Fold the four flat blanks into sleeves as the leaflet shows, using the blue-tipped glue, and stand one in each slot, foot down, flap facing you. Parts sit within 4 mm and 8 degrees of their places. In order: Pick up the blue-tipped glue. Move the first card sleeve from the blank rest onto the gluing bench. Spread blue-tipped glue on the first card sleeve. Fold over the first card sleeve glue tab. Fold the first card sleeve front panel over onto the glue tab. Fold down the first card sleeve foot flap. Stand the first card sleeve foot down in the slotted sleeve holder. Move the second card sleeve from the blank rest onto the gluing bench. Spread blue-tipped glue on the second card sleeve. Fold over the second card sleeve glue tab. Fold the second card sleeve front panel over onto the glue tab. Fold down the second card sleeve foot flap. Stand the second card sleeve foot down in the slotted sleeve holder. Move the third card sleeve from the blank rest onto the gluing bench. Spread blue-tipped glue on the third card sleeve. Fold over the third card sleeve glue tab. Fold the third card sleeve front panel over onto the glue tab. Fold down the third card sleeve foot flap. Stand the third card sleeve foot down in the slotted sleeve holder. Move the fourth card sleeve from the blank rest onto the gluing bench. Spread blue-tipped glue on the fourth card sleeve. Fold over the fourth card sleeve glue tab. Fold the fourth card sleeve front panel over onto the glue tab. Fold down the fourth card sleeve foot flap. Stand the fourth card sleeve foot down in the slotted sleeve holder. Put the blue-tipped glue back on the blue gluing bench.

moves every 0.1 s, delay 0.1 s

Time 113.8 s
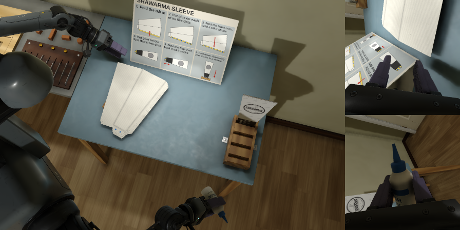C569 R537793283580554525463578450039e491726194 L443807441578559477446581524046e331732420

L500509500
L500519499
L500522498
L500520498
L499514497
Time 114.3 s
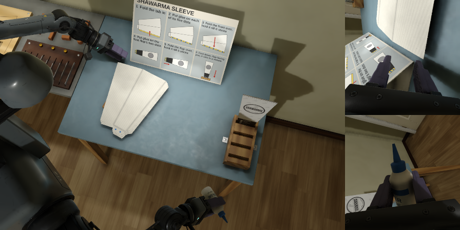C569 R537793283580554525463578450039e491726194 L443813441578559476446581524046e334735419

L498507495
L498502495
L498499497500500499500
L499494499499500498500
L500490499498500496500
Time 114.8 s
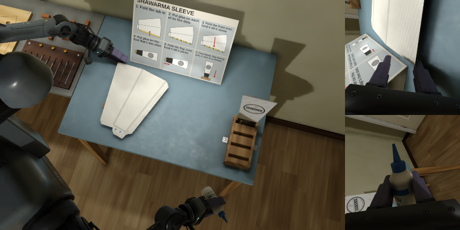C569 R537793283580554525463578450039e491726194 L442817439578558476447581524046e333737418

L500488500497500491500
L499487500496500487500
L498487500495501485500
L499486500494501483500
L499487501494500482500
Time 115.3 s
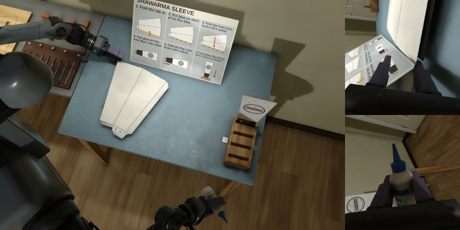C569 R536793283580554525463578450039e491726194 L442810439588538472465592517046e330739415

L498489500495500484500
L498493500497500490500
hold
hold
hold
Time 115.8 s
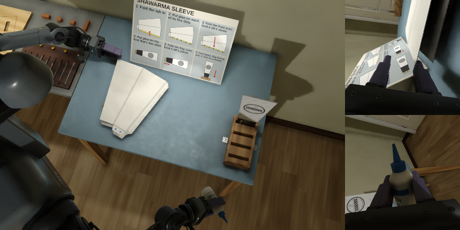C569 R537793283580554525463578450039e491726194 L441806439594519470484598512046e330743413

L500500500500500500460
L500500500500500500460
L500500500500500500460
hold
L500500500500500500463
hold
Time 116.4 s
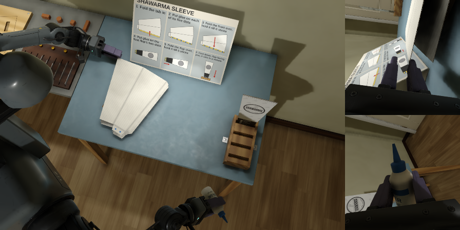C569 R537793283580554525463578450039e491726194 L441806439594519470484598512015e330743413

hold
hold
hold
hold
hold
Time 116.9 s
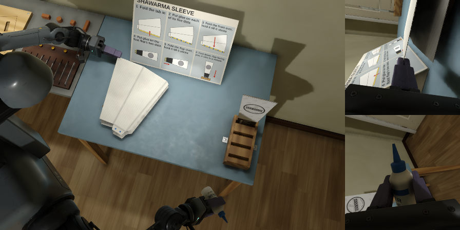C569 R537793283580554525463578450039e491726194 L441806439594519470484598512000e330743413

hold
L505496491499499498500
L511492480497497496500
L517494469498495497500
L521498462499494499500e491509488
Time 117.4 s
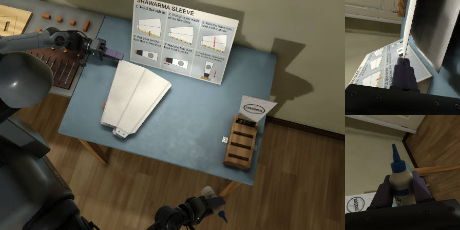C569 R537793283580554525463578450039e491726194 L444804433595515473487599509000e328745410

L523499461500494500500e494510488
L523499462500494500500e497513486
L523499462500495500500
L522500461500495500500
L522500461500494500500
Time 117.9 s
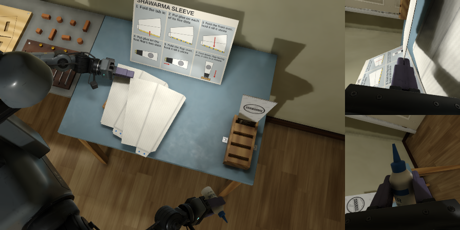C569 R537793283580554525463578450039e491726194 L458803410598515484486599507000e326753401

L523499461500494499500
L523499461500494499500
L523499461500494500500e511520481
L524501460500494501500
L526502459500495501500
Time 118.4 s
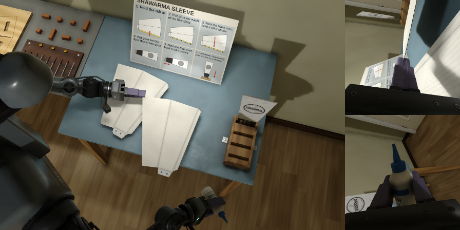C569 R536794283580554525463578450039e491726194 L470803390599515495485599506000e329762392

L526504462501496503500
L525507469502497505500
L525511476502499507500
L523513481503500509500
L514508489502500506500
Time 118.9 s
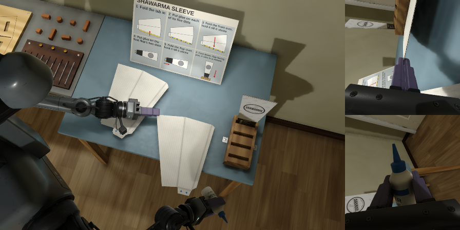C569 R537793283580554525463578450039e491726194 L484807373597524501476597508000e341773380

L504503497
L499501500500500501500
hold
hold
hold
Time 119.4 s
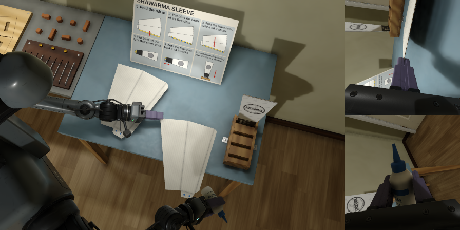C569 R537793283580554525463578450039e491726194 L486808371596528501472596509000e345774379

hold
L500500500500500500540
hold
hold
hold
hold
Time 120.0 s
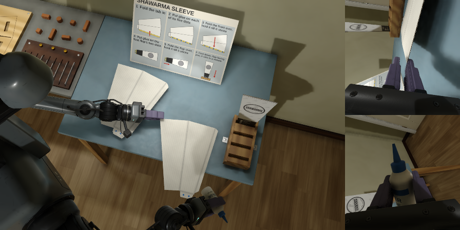C569 R537793283580554525463578450039e491726194 L486808371596528501472596509021e345774379

hold
L500503501500500504500
L501508501499500510500e506498507
L501512501499499515500e509498508
L500514501499499517500e512498507
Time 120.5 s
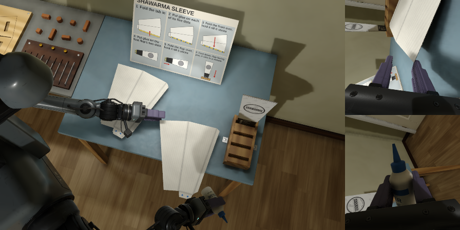C569 R536793283580554525463578450039e491726194 L486811371593537501463592508040e347774381

L498512500499499516500
L495509500499499513500
L491505500499499509500
L485499499500500505500
L483488494
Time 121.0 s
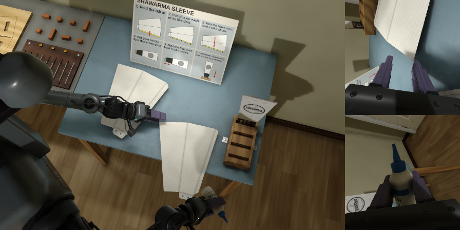C569 R537793283580554525463578450039e491726194 L483816371581558502442581506040e348773383

L488474486
L494473486
L499486493
hold
hold
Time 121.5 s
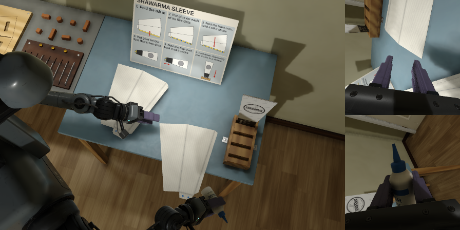C569 R537793283580554525463578450039e491726194 L479806366581559502441581506040e345772383

hold
B500498501
B499494505
B498488510
B497480515
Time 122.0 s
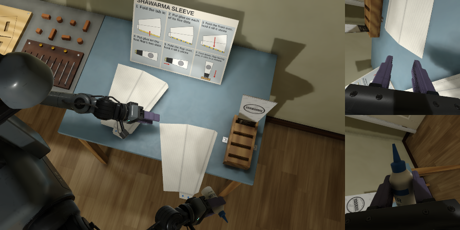C569 R537794283580554526463578450039e492726194 L479806367581559502441581506040e345772381

B495473520
B494468526
B494462531
B494456535
B493451538
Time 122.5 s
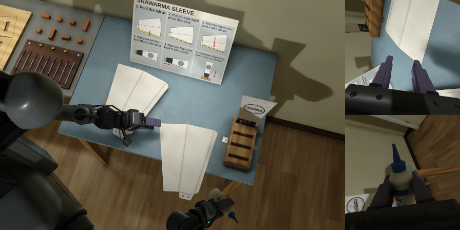C569 R547794283577554533468578447039e514726189 L480806360580559510441581500040e347772358

B492447541
B492443545
B492439548
B491436551
B491433553
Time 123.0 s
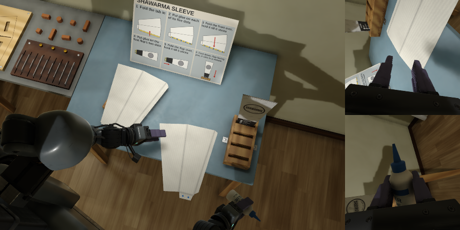C569 R565794283570554546478578442039e549726185 L486806348577559524442581490040e355772323

B491431554
B491430555
B490429555
B490430555
B491430555
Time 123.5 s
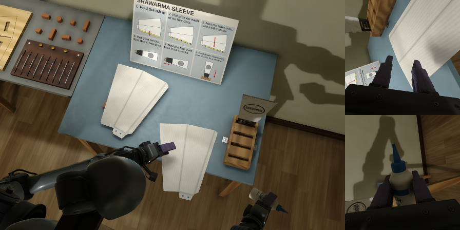C569 R586794288559554560490578439039e592726190 L496806335571559540445581478040e373772282

B491432554
B491433553
B492436551
B492439548
B492443544
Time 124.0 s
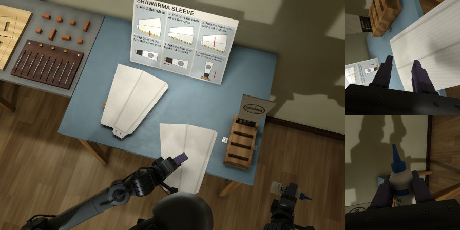C569 R603794296547554570502578438039e623726199 L506806325562559552450581468040e392772255

B492448541
B493453538
B494457534
B494463529
B495469525
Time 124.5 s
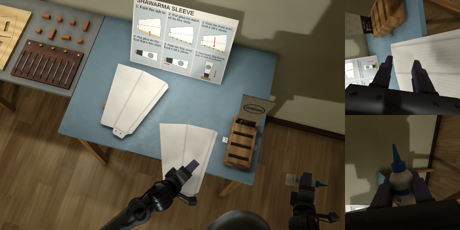C569 R617793307535554576512578439039e654726215 L516806319553559562456581461040e417772229

B496475520
B497481515
B498488509
L499500500 B499495504
hold
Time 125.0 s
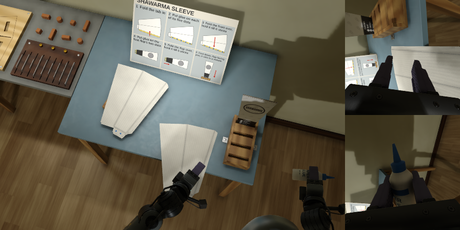C569 R622793311530554578516578440039e663726220 L521806317549558565459581458040e425772223

hold
hold
hold
hold
hold
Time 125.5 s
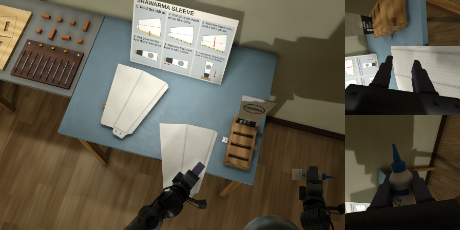C569 R622793311530554578516578440039e663726220 L520806317549559565459581458040e425772223

R474497516506498511500 L495502479504497495480
R447495532512495523500 L491504457508493490500
R435495531512494525500 L486507446509491488500
R434494528509493523500 L486506448510491488500
R434494527505492519500 L489507452511491489500e496489451
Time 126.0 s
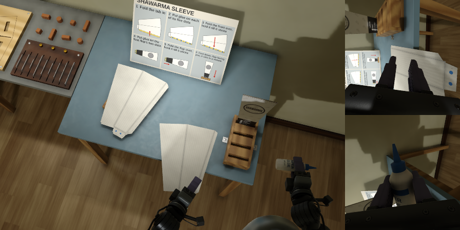C569 R600792322509548587494588452039e656739223 L516808299550544575475590464020e420770199

R434497523502491515500 L491510456512491489500
R432501518500491511500 L494518464512492491500
R432506514498492507500e467533523 L498526474512492492500
R432509512496492503500 L503535487513492494500
R433512510494491499500 L507541497513492496500
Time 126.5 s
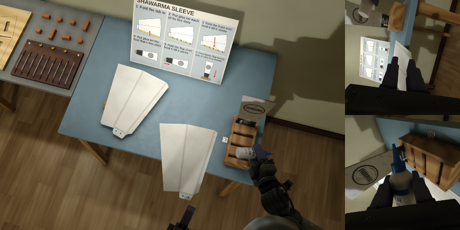C569 R563793333486547587482586451039e639757234 L513818280542517589496598483020e429770184

R435517504493491495500 L510539507512493497500
R436520500492490492500 L513533516510495499500
R436522496492490490500 L515520531505497500500
R439524493491490488500 L517507544502499500500
R449531491492491488500 L517500551500500500500e521509536
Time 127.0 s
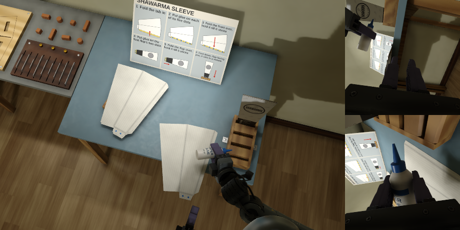C569 R530802334479560577501579439039e618767245 L519834287534500594500600500020e451778191

R463535491494492490500 L517499548e518506535
R481524493497495494500 L511500529e511503521
R495508496 Le503501507
hold
hold
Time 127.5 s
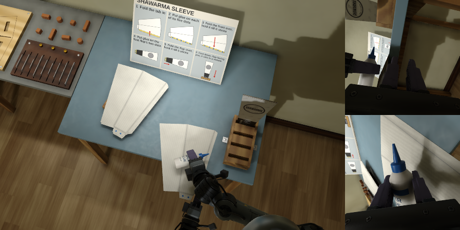C569 R514815331480569569520572434039e603770251 L526834306534500594500600500020e459780204

hold
hold
R500500501
R500500501
R500499501
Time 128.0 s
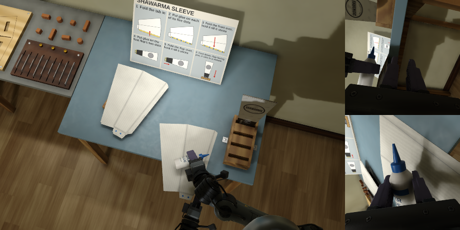C569 R514815331480569569519572434039e603770251 L525834306534500594500600500020e459780204

hold
hold
hold
hold
Le498501506
Le496501510
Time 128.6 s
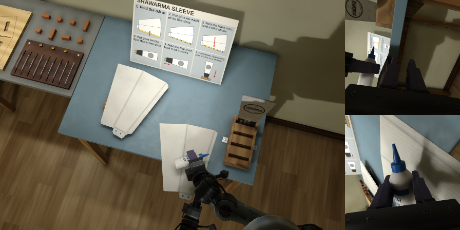C569 R514815331480569569519572434039e603770251 L525834306534500594500600500020e459780204

R500503500499500500500 L500499501
R500509499
R500513498 L501500500
R500511499
R500508500 L500497501
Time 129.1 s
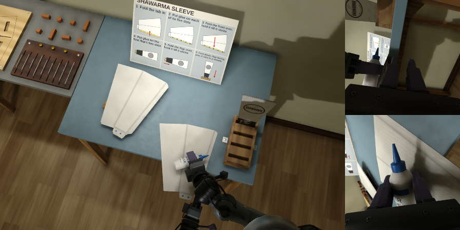C569 R514819330480570569519572433039e603771250 L526834306534500594500600500020e458780207

R500506501 L500491501
R500505500 L500488500500499500500
L499488500500498500500e494500499
L500487500501497500500
L500486501501494500500
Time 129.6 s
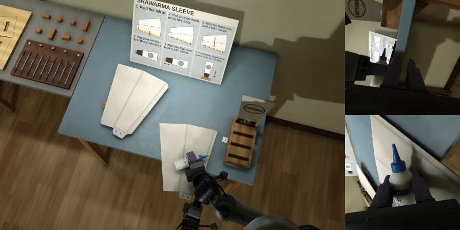C569 R513820331480570569519572433039e602771250 L526829306532500595500600500020e455780206

L499489502500490500500
L496494503500488500500
L493495504500487500500
L492497505500486500500
L491500504500486500500
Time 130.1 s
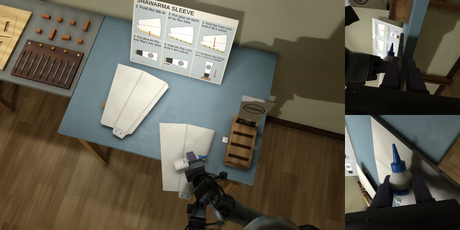C569 R513820331480569569519572433039e602771250 L524825308513500599500600500020e464780202

L493501504500486500500
L494502503500488500500
hold
hold
hold
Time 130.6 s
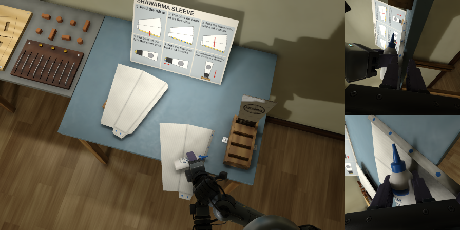C569 R513820331480569569519572433039e602771250 L522825309495499600500600501020e479778203

hold
hold
L500500500500500500480
hold
hold
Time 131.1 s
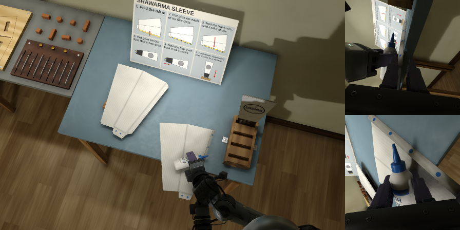C569 R513820331480569569519572433039e602771250 L521825309495499600500600501017e479778203

hold
hold
L501500499
hold
hold
hold
hold
hold
L501500499500500500500
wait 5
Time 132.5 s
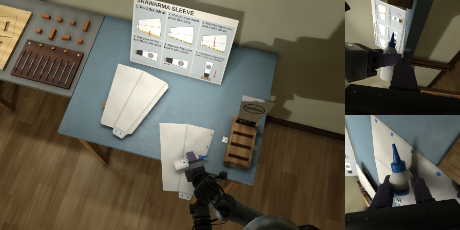C569 R513820331480570569519572433039e602771250 L521825309494500600500600500001e479778203

hold
L501500499500500500525
hold
hold
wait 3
R502498500499501501500 L495500497500503500500
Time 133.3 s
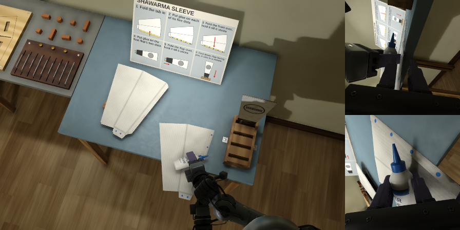C569 R513820331480569569519572433039e602771250 L522825309494500600500600500026e479778203

R503483502499503503500 L487500491500509500500
R503475507498509508500 L479500487500512500500
R505482515497518516500 L474500489500511500500e447502492
R510492521496524521500 L472499494500508500500e455499496
R512496523496526523500 L472500498e466497496
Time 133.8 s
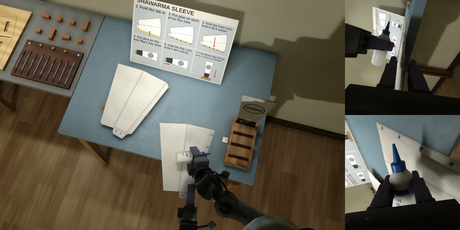C569 R516812337482569570486569429039e600773246 L510825304512500599500600500026e455779198

R513499523496526523500 L470500499e473497496
R512500522496526523500 L468500500501501500500
R511499522495527524500 L467500500
R511498522495527524500 L467500500
R512499521496526523500 L475500500
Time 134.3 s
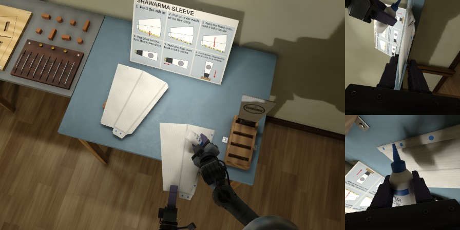C569 R522812348486568572431546444039e589777240 L495825304513500599500600500026e443778196

R512500521496526523500 L488500500
R512499521496526523500 L498500500500501500500
R512498522496526523500
R509499517496521518500 L500500501
R504500508498510509500
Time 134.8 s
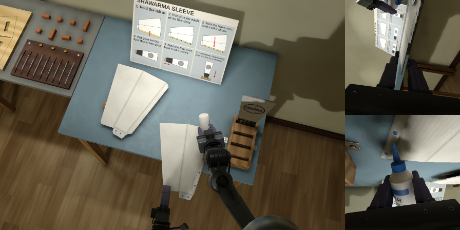C569 R529812360492570571401504484039e572777239 L490825304514500599500600500026e438776195

hold
hold
hold
hold
hold
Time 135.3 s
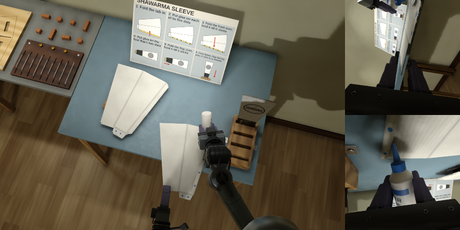C569 R529812361492570571401500489039e569776240 L490825304514500599500600500026e438776195

R500499500
R499499500
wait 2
R500500500
R501500501
R505501510500501500500
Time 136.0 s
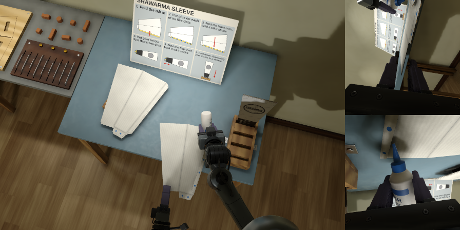C569 R529812361492570571401500489039e569776240 L490825304514500599500600500026e438776195

R510501521
R513502527501501500500
R512505525
R507507513
R503506501
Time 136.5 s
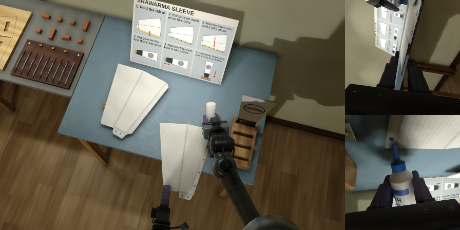C569 R535814372493570572400500491039e568773248 L490825304514500599500600500026e438776195

R501504496
hold
R500500500
hold
R500497502
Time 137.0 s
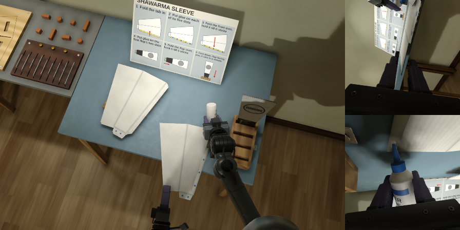C569 R535815371493570572400500491039e569773247 L490825304514500599500600500026e438776195

R499494503
R492494488
R486496469
R488500467
R493503478
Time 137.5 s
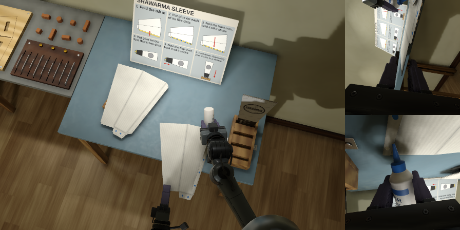C569 R531813361493570571400500491039e569776240 L490825304514500599500600500026e438776195

R498504490
R500504495
R500504496
hold
hold
